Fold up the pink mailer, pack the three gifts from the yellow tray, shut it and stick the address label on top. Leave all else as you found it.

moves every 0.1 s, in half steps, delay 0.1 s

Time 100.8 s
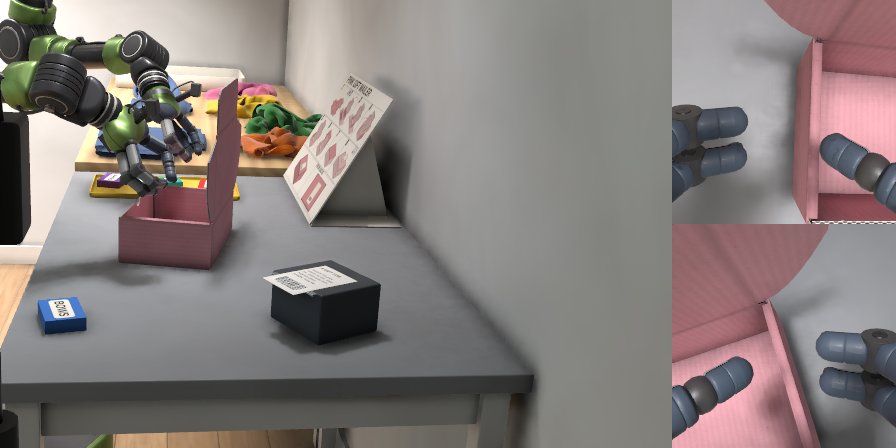C517 R431590598565576493474514405034t500474629i512525631m488527630e312559618 L429596670547588489493491401039t500529629i512472631m488472631e327554732

R486424471523504499500t500499500 L470462550491506530500
R492460484 L483480527
L493494510
L498500503500500503500
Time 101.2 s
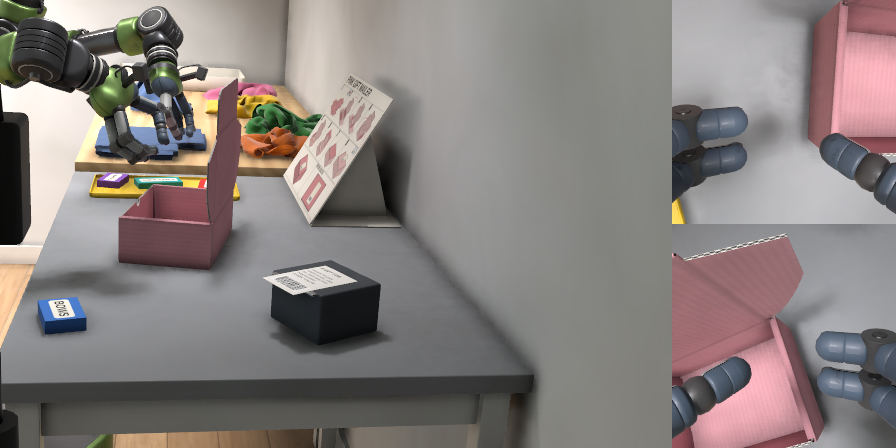C517 R429578593565576502472526408035t500473629i512525631m488526631e315559618 L424590677532593483492485402039t500529629i512472631m488472631e326555727

hold
R499500502
hold
hold
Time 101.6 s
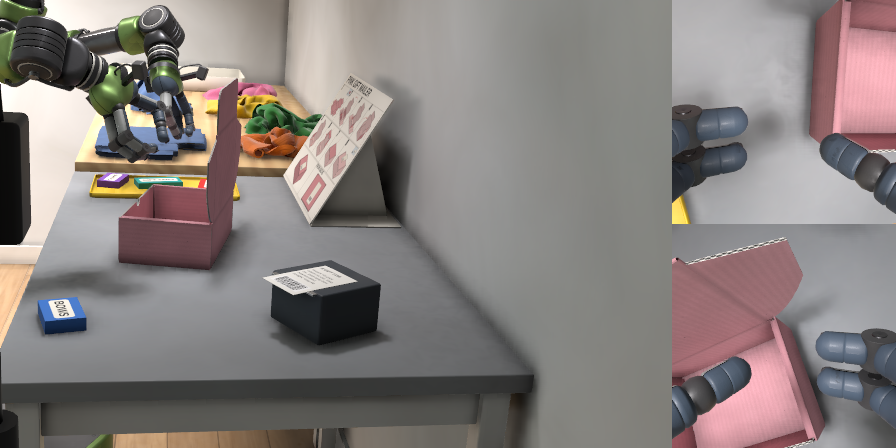C517 R429578593565576501472526408035t500473629i512525631m488526631e315559618 L424590677531594483492485402039t500529629i512472631m488472631e326555727

hold
L499502502
hold
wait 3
B496494504
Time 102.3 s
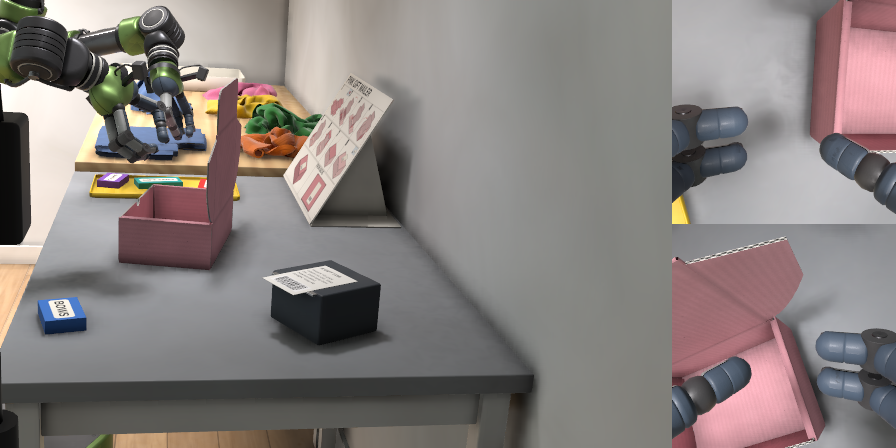C517 R429578593565576501472526408035t500473629i512525631m488526631e315559618 L424590677531594483492485402039t500529629i512472631m488472631e326555727

B489484512
L496498499 B481471521
B474461528
B468453533
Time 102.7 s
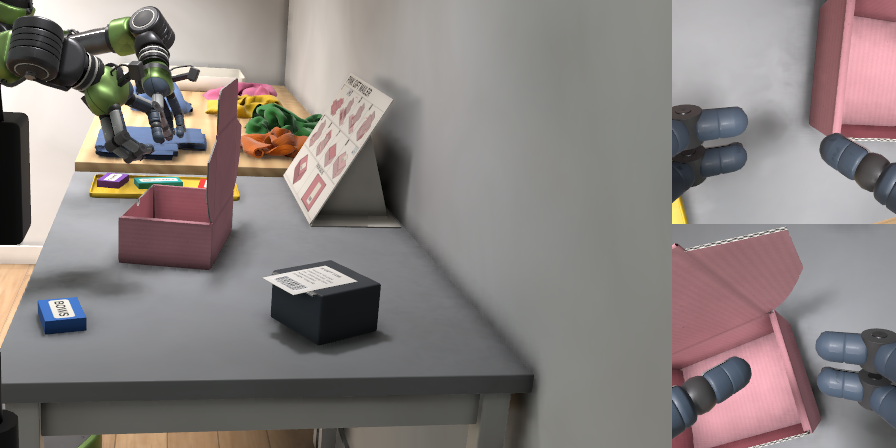C517 R425578592565576504477525406035t500473629i512525631m488526631e308559610 L415591676531594484497484401039t500529629i512472631m488472631e314555719

B465447537
B464445539
B465446539
B467450536
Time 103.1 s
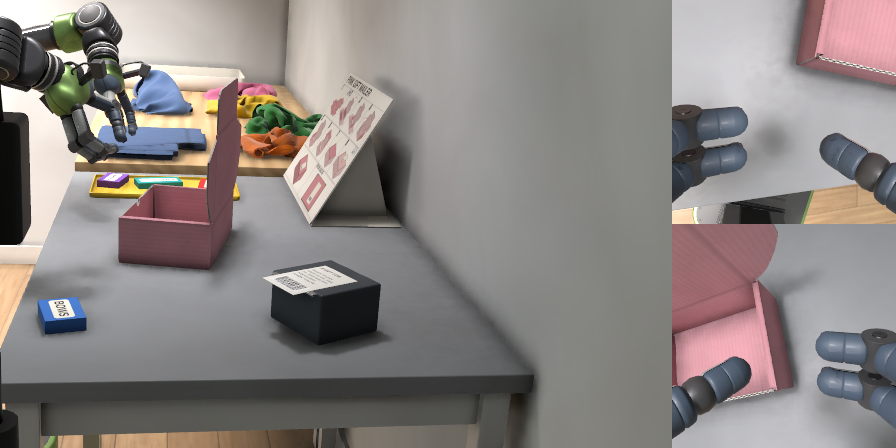C517 R412578586564576512487526404035t500473629i512525631m488526631e295559592 L393590668533594488507485401039t500529629i512472631m488472631e289555701

B472456532
B478466525
B485477517
B492489508
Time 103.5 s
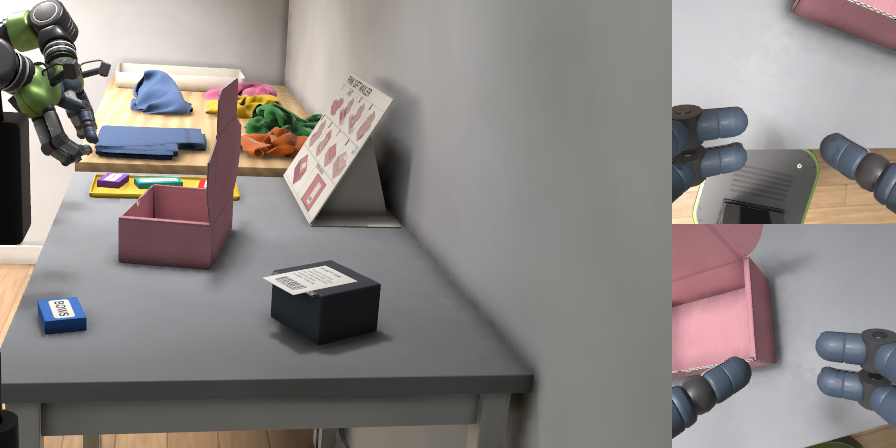C517 R404578581563576517494526404035t500473629i512525631m488526631e288559579 L379590661534593491515485402039t500529629i512472631m488472631e274555687

hold
hold
hold
hold
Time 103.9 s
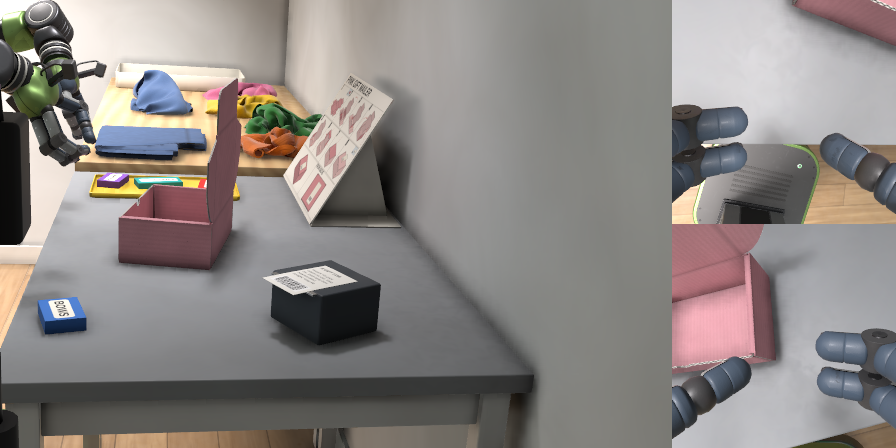C517 R405578582563576517495526403035t500473629i512525631m488526631e288559578 L380591662534594491515485402039t500529629i512472631m488472631e273555687

hold
hold
Lt500505505i500496504m500496504
Lt500518514i500484513m500484513
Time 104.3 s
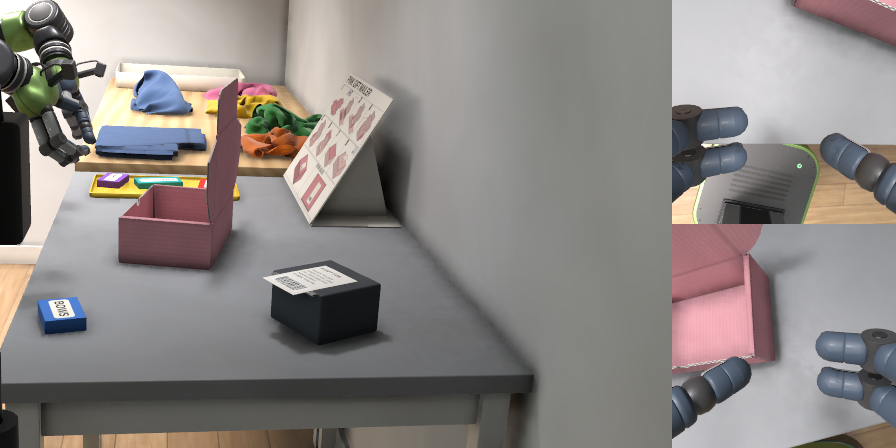C517 R404578581563576517494526404035t500473629i512525631m488526631e287559578 L379590662534594491515485402041t500530630i512471632m488471632e273555687

Lt500534517i500467516m500467516
Lt500537511i500465511m500465511
Lt500525504i500471503m500471503
Lt500512500i500485500m500485500
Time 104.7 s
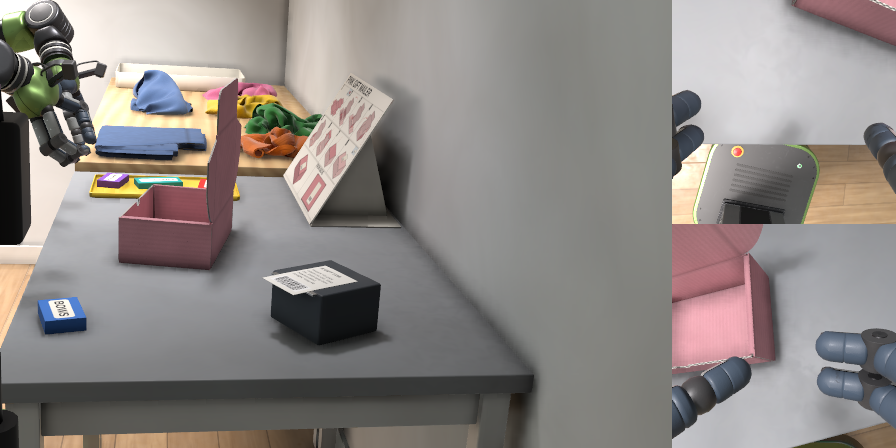C517 R404578581563576517494526404035t500473629i512525631m488526631e287559578 L380590662534594491515485402118t500568646i512433647m488433647e273555687

Lt500507499i500493499m500493499
Li500498500m500498500
hold
Rt500496505i500504504m500504504
Rt500482514i500517513m500517513
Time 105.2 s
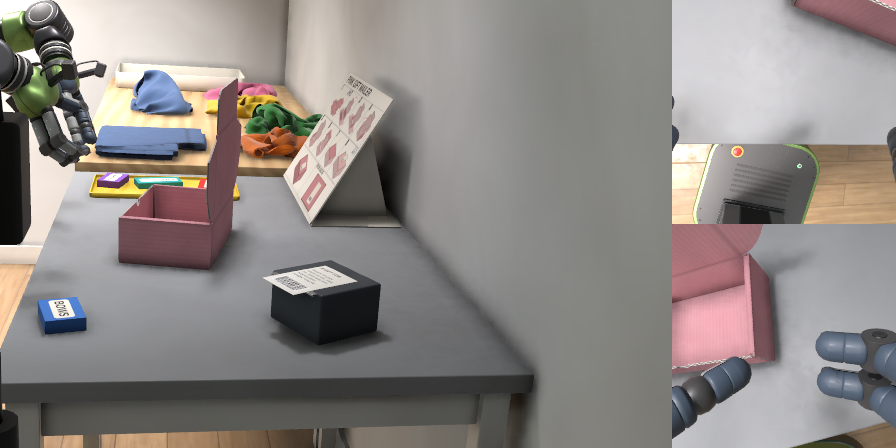C517 R404578581563576517494526404035t500473629i512526631m488526631e287559578 L380590662534594491515485402126t500575645i512426647m488426647e273555687

Rt500465517i500534517m500534517
Rt500461511i500537512m500537512
Rt500473504i500531503m500530503
Ri500516499
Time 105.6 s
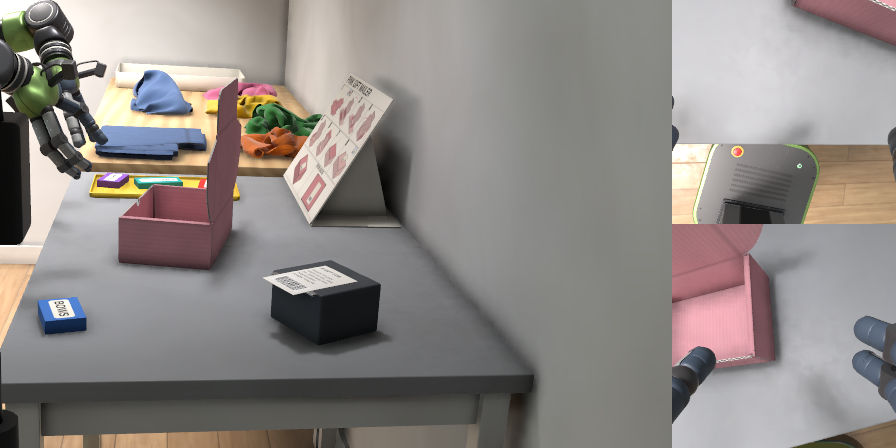C517 R404578581563576517494526404109t500436647i512562648m488562648e287559578 L380590662534594491515485402126t500575645i512426647m488426647e273555687

Rt500494499i500507499m500508499
Rt500496499i500503499
Rt500499499i500498500m500498500 L499500502t500497500i500502500m500503500
Rt500510500i500489500m500488500 L508504530502496501500t500489500i500511500m500511500
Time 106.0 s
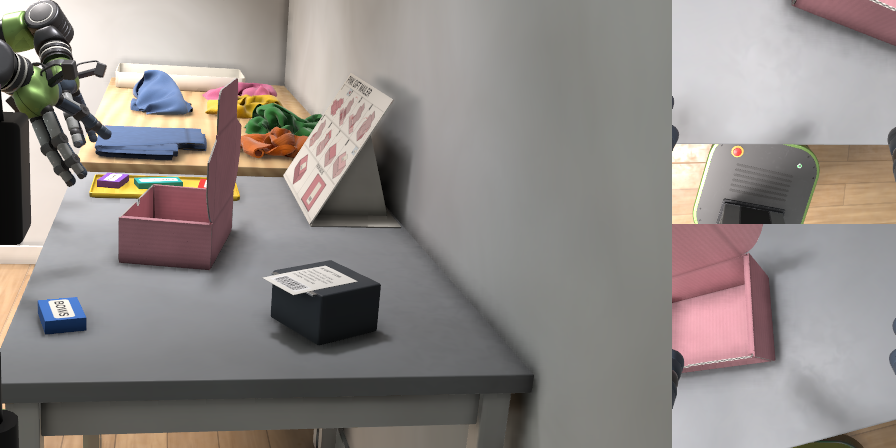C517 R404578581563576517494526404126t500426646i512573647m488574647e287559578 L380590662534594491515485402126t500575646i512427647m488427647e273555687

Rt500511500i500488500 L520512568503492502500t500488500i500512500m500512500
Rt500511499i500489499m500490499 L530516600506490502500t500489500i500511500m500511500
Rt500510499i500489499m500490499 L534520615508488503500t500489500i500511500m500511500
Rt500511500i500489500m500489500 L535520617509488504500t500489500i500511500m500511500
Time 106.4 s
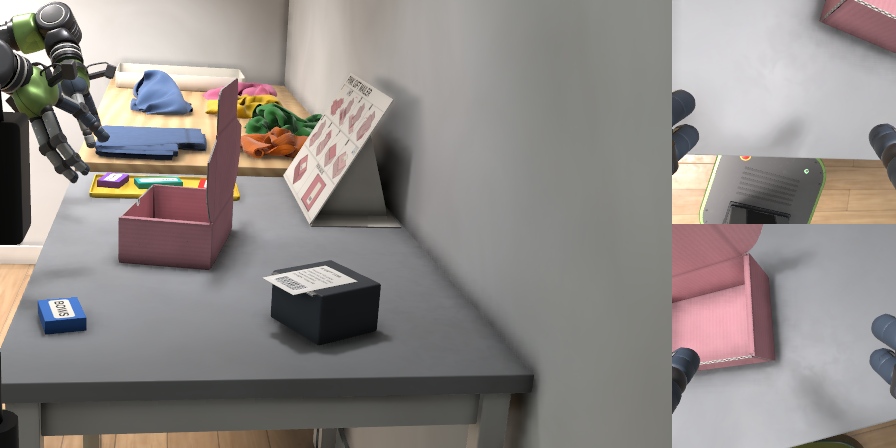C517 R404578581563576517494526404101t500440645i512558646m488559647e287559578 L384593675533594494520487403102t500560646i512441647m488441647e278556682

Rt500512500i500488500m500488500 L536522619509486504500t500489500i500511500m500511500
Rt500512500i500487500m500488500 L536520619509486504500t500489500i500511500m500511500
Rt500512500i500488500m500488500 L535520617508486503500t500498500i500499500m500499500
Rt500501500i500499500m500499500 L535520617508488503500t500496500i500503500m500503500
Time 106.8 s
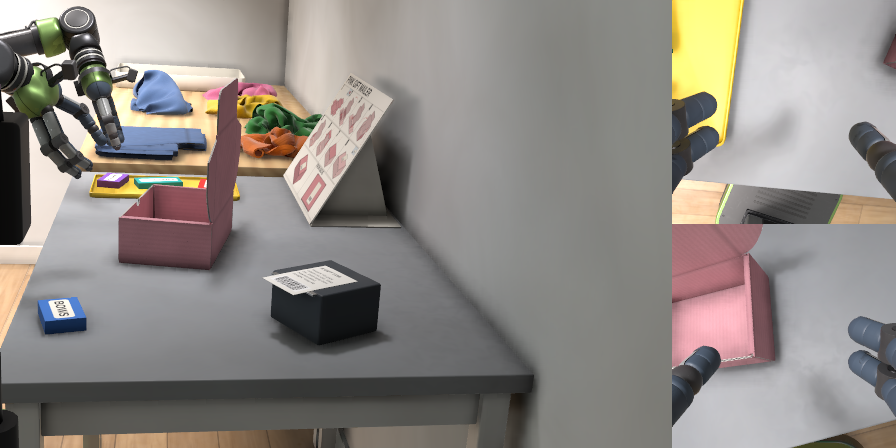C517 R404578581563576517494526404072t500455646i512543646m488544647e287559578 L390596695531595501528492404079t500548646i512453647m488453647e288558680

Rt500505500i500496500m500496500 L535520617509488504500t500496500i500504500m500504500
Rt500505500i500496500m500495500 L535520617509488504500t500496500i500504500m500504500
Rt500504500i500496500m500496500 L535520617509486504500t500496500i500504500m500504500
L535520617508486503500t500498500i500501500m500501500
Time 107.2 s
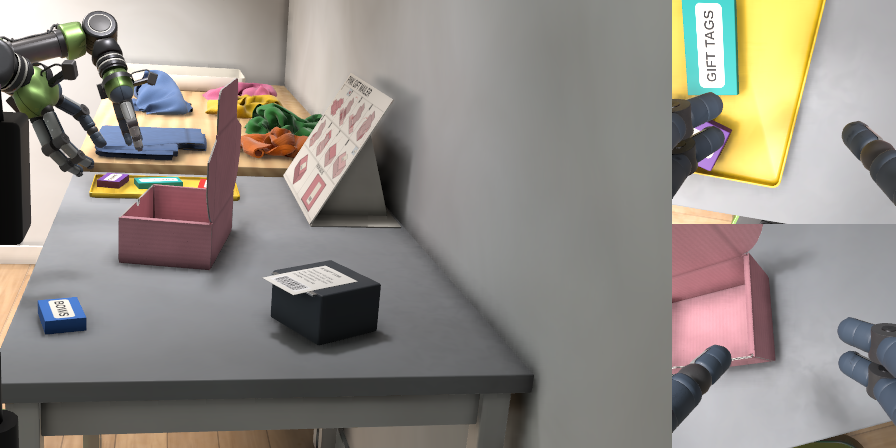C517 R404578581563576517494526404063t500460646i512539646m488540647e287559578 L396600715529595507534497406073t500545646i512455647m488455647e300560684

Rt500502500i500498500m500498500 L534520615508486503500t500495499i500504499m500504499
Rt500506500i500496500m500496500 L525514586508490503500t500500499i500500499m500500499
Rt500501500i500499500m500499500 L514506549t500496500i500503500m500503500
Rm500499500 Lt500501500i500501500m500500501
